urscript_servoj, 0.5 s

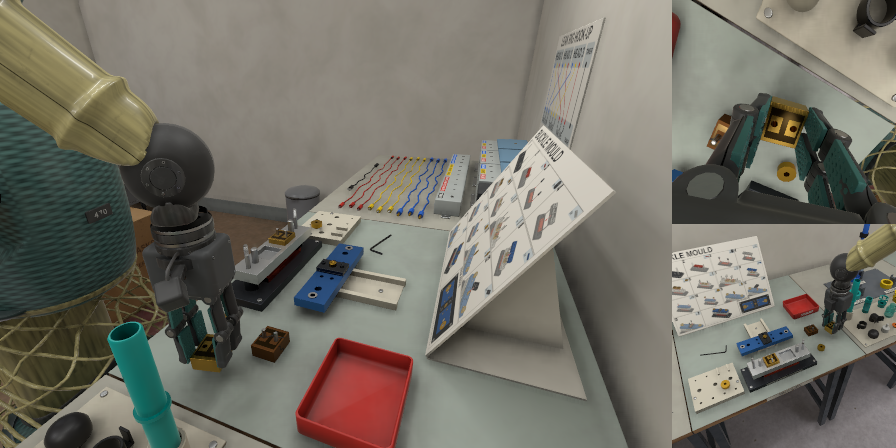R joints 151 22 13 118 -40 -43 116, 643 -248 57, 0 0 -100, -99 -10 0, 38. Torso joints 416. Camera 896 -526 372, -25 88 -41, 97 26 -2
servoj([2.6370, 0.3895, 0.2238, 2.0609, -0.6907, -0.7501, 2.0285])
rq_move(170)
set_torso([0.416])

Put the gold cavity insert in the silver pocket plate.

servoj([2.5585, 0.5007, 0.5341, 2.0136, -0.8446, -0.9747, 1.2572])
rq_move(254)
